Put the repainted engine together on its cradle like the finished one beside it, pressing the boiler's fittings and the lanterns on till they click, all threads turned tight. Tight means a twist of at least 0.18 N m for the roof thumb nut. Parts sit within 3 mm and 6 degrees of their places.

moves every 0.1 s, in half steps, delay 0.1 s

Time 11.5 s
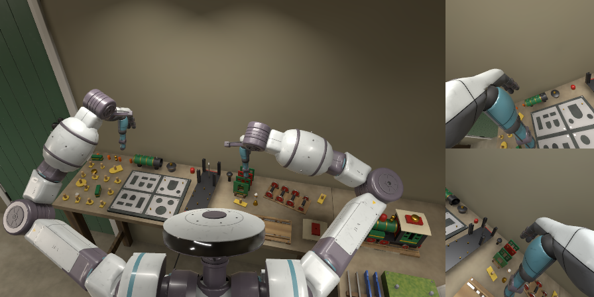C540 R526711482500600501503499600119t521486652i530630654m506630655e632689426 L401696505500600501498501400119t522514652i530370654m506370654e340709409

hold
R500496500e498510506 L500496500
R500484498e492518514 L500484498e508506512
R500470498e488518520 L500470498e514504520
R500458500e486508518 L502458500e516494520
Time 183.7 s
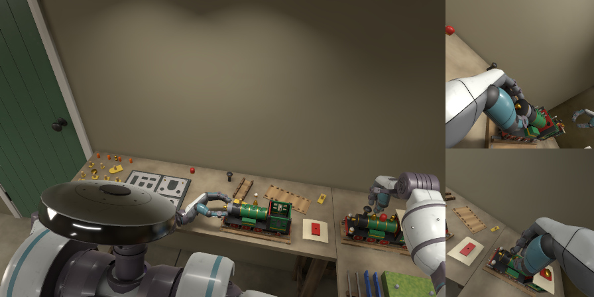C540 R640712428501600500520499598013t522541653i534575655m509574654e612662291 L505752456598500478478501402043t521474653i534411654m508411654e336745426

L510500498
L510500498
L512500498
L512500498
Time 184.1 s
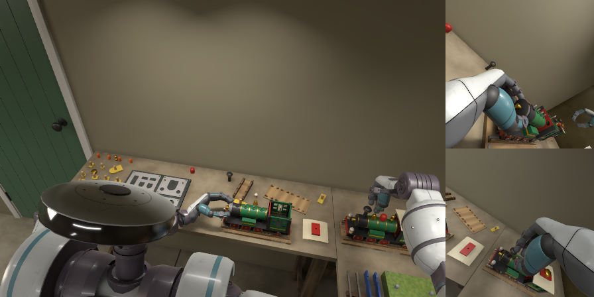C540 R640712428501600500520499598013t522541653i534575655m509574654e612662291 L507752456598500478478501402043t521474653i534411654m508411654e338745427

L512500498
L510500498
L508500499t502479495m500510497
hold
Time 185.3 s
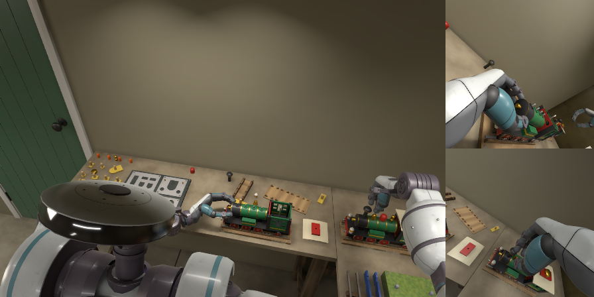C540 R640712428501600500520499598013t522541653i534575655m509574654e612662291 L509752456598500478478501402042t521474653i534411654m508411654e340745428

hold
Lt502480496i499509499
Lt501490499i500504500m500505499
Lt499500500i500500499m500501500
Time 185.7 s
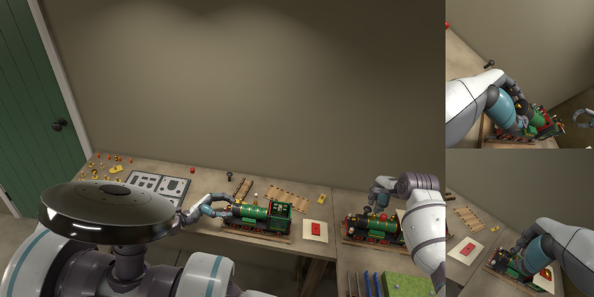C540 R640712428501600500520499598013t522541653i534575655m509574654e612662291 L509752456598500478478501402043t521474653i534411655m508411654e340745428

Lt500501500i500500499m500499500
Li500499500
Lt500500499m500499500
Lt500501500i500498500m500498500
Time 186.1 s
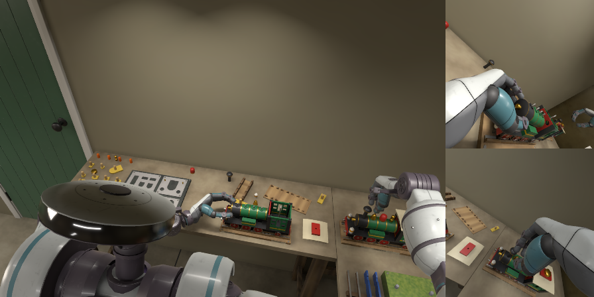C540 R640712428501600500520499598013t522541653i534575655m509574654e612662291 L509752456598500478478501402047t521476653i534409654m508410655e340745429

Lt500504500i500495500m500494500
hold
hold
Lt500501500m500499500
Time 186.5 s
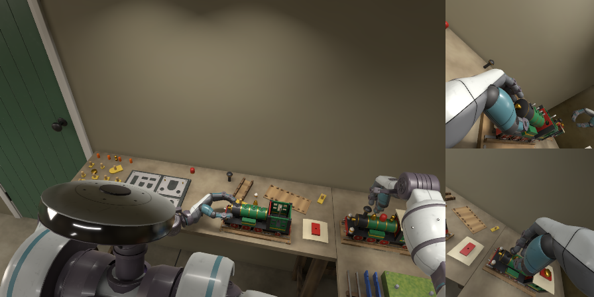C540 R640712428501600500520499598013t522541653i534575655m509574654e612662291 L509752455598500478478501402056t521480653i534405654m509404655e340745429

L496500501
L490502502t501500500
L484502504
L482500504
L486498503t500496500i500503500m501504500
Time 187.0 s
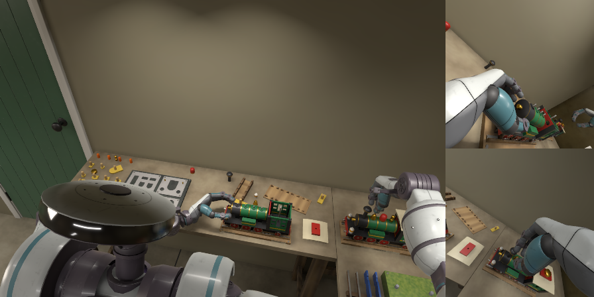C540 R640712428501600500520499598013t522541653i534575655m509574654e612662291 L507753456598500478478501402056t521480653i534405654m509404655e338745427

L492500501t500492500i500507500m501508500
Lt500490500i500510500m500510500
Lt500496500i500504500m500505500
Lt500497500i500504500m500504500
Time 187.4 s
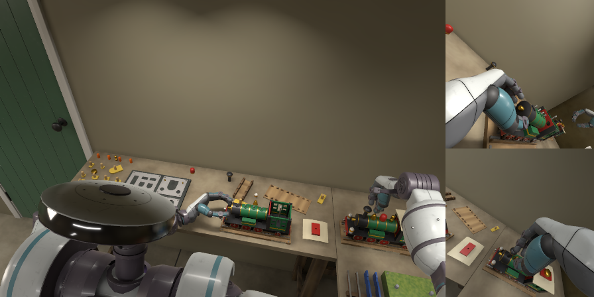C540 R640712428501600500520499598013t522541653i534575655m509574654e612662291 L506753456598500478478501402039t522472653i534413654m509413655e337745427

Lt500498500i500503500
Lt500497500m500502500
Li499500500m500502499
Lt500491498i499503499m500505498
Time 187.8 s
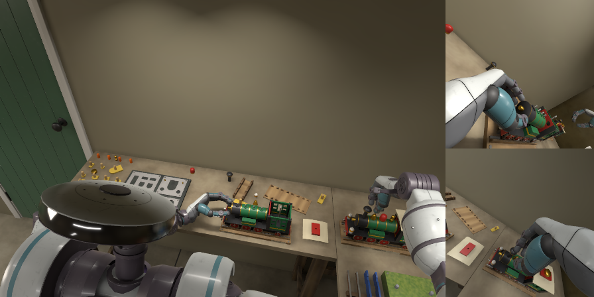C540 R640712428501600500520499598013t522541653i534575655m509574654e612662291 L506753456598500478478501402034t522470653i534416654m509415655e337745427

Lt499500500i500499500m500501500
Lt500496499i500502500m500502500
L502500499t500503501i500499501m500497501
L504500500
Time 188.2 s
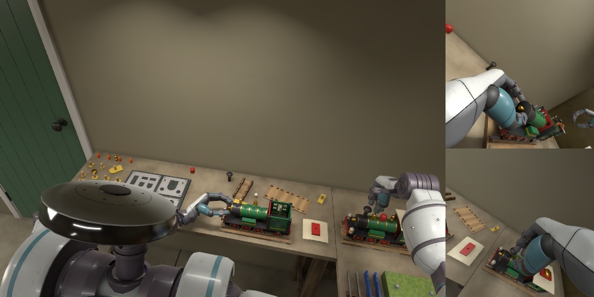C540 R640712428501600500520499598013t522541653i534575655m509574654e612662291 L506753456598500478478501402028t521466652i533417654m509418654e337745427

L504500500
L504500499
L506500498
L500500500
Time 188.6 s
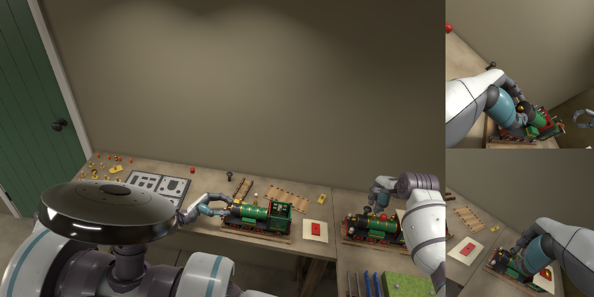C540 R640712428501600500520499598013t522541653i534575655m509574654e612662291 L506753456598500479479501402032t521468653i533416655m509416654e337745427

hold
hold
hold
hold
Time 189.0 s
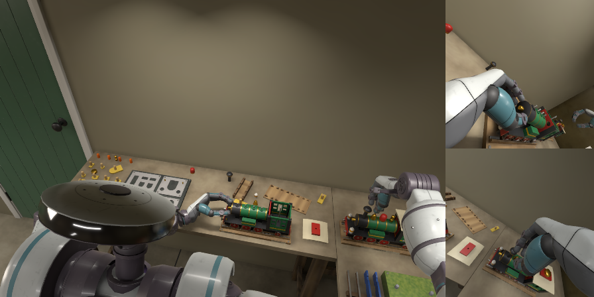C540 R640712428501600500520499598013t522541653i534575655m509574654e612662291 L506753456598500478478501402032t521468653i533416655m509416654e337745427

hold
L480500503t500499500i500501500
L454496509503500501500t500496500i500505500m500504500
L425486517508500505500t500495500m500505500
L405474527514500510500i500506500m500505500
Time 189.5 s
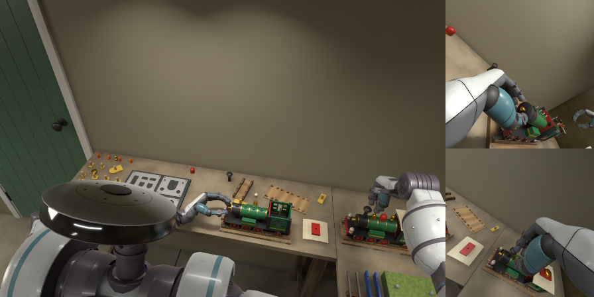C540 R640713428501600500520499598013t522541653i534575655m509574654e612662291 L500752457598501478478502402027t522466653i533419655m509418654e330742424

L395472546518500514500t500496500m500505500
L393478562519500516500t500499500i500501500m500501500
L395484574520500520500t500492498i500504499m500504499
L394490576520500525500t500499500i500501500m500501500
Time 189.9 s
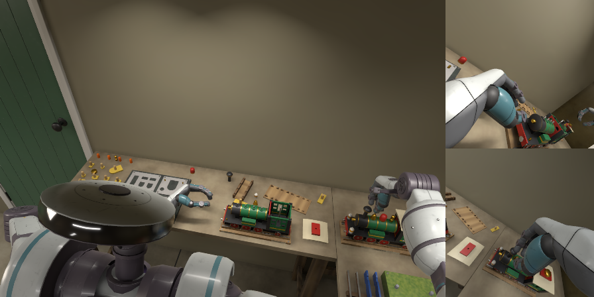C540 R640712428501600501520499598013t522541653i534575655m509574654e612661291 L479748467597514480478512403019t522462653i533423655m509422654e313729418

L394492576519500527500t500497499i500503499m500502499
L395494574517500528500t501492498i500505499m499504499
L406494568515500529500t500501500i501500500m500500501
L417494559511500528500t500498500i500501500m500501500
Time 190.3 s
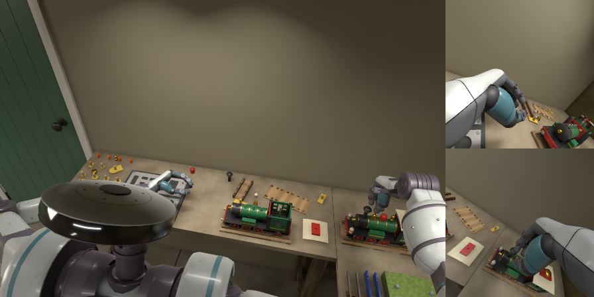C540 R640712428501600501520499598013t522541653i534575655m509574654e612662291 L458747483592534483475520405008t522455651i533428654m509426653e303715413

L427494555508498527500t499506502i500496501m500498501
L435498548507498525500e481412507
L440498544507496523500e484426502
L443498541505496524500e489444500
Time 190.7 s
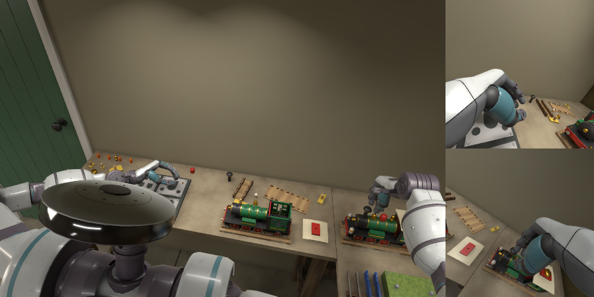C540 R640712428501600500520499598013t522541653i534575655m509574654e612661291 L443747493585551487473521406015t521460653i533424655m509424654e298698414

L431496550504494528500e486456492
L414494562505492535500e484460487
L401496572504488539500e487464488
L398494575502484540500
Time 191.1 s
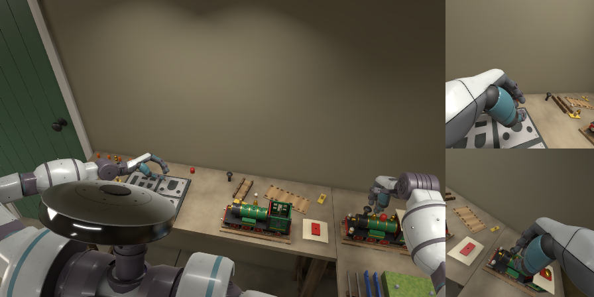C540 R640712428501600500520499598013t522541653i534575655m509574654e612662291 L427747504573568492473518405016t521460653i533424655m509424654e296690412

L400496574502482540500
L400496574502478540500
L400498574501476538500
L400498574501472536500e506480511
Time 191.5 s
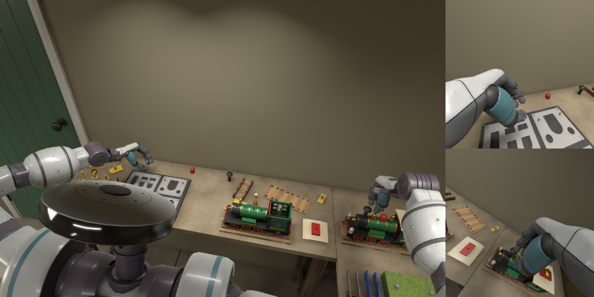C540 R640712428501600500520499598013t522541653i534575655m509574654e612662291 L406748520553585502482513402016t521460653i533424655m509424654e295686411

L400498574502470533500
L402496573501468532500
L402502573502468527500
L402506575501466525500
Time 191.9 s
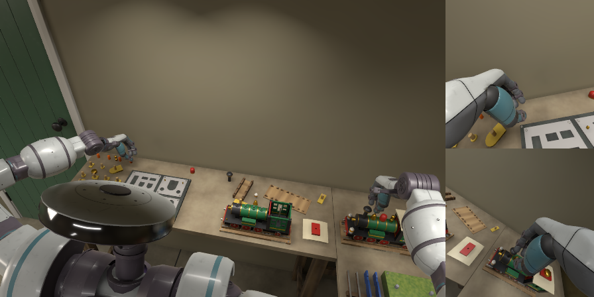C540 R640712428501600500520499598013t522541653i534575655m509574654e612662291 L384747536531594511501511401016t521460653i533424655m509424654e296684414

L403518573498464524500e525500533
L411528570498466522500e529500536
L431538554498472518500e528504534
L459548533496480512500
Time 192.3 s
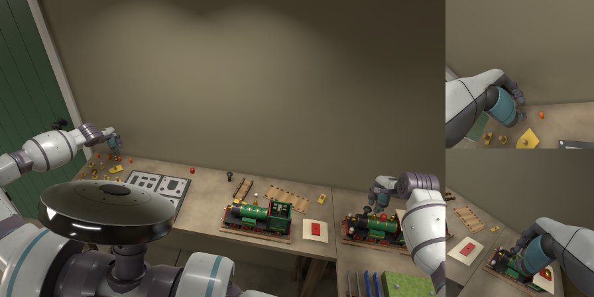C540 R640712428501600500520499598013t522541653i534575655m509574654e612661291 L363751551514598515523512403016t521460653i533424655m509424654e301684421

L482538515498488507500
L496526506500494504500
L501512502
L502504499
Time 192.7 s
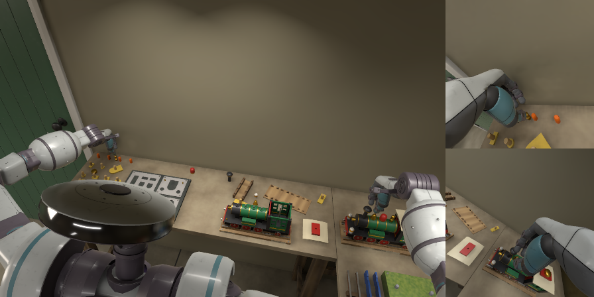C540 R640712428501600500520499598013t522541653i534575655m509574654e612661291 L359757554508598515530512405016t521460653i533424655m509424654e304686423

hold
hold
hold
L502512499
L502526499
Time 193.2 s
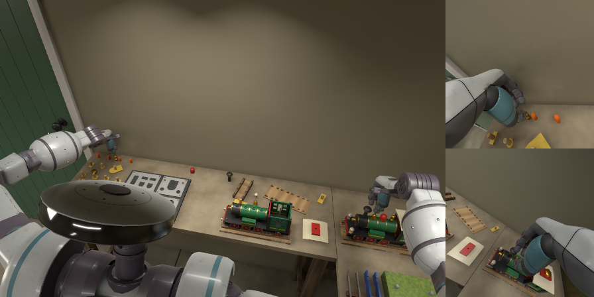C540 R640712428501600500520499598013t522541653i534575655m509574654e612661291 L359758554508598515530512405016t521460653i533424655m509424654e304686423

L500538500
L500538500
L500534500
L500528500
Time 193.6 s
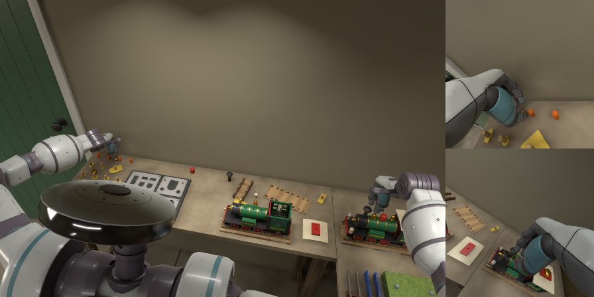C540 R640712428501600500520499598013t522541653i534575655m509574654e612661291 L359765554508599515530512405016t521460653i533424655m509424654e305689424

L500520500
L500512500
hold
hold
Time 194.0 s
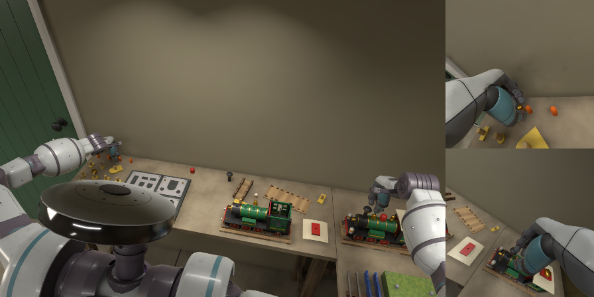C540 R640712428501600500520499598013t522541653i534575655m509574654e612661291 L359769554508599515530512405016t521460653i533424655m509424654e305690424

Lt500498500i500502500m500502500
Lt500494500i500505500m500505500
Li500505500
Lt500495500i500506500m500505500
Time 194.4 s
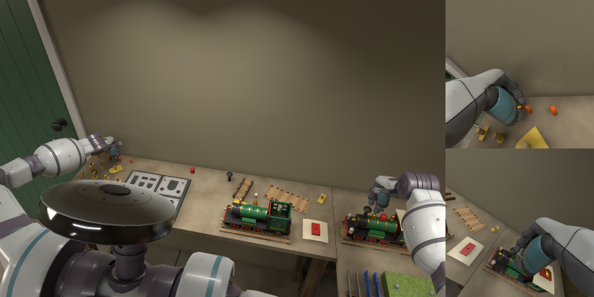C540 R640712428501600500520499598013t522541653i534575655m509574654e612661291 L359769554508599515530512405008t521456653i534428655m509428655e305690424

Lt500495500i500506500m500505500
Lt500500499i500506500m500505500
Lt500498499i500501499m500501499
Lt501494497i499502498m500501498
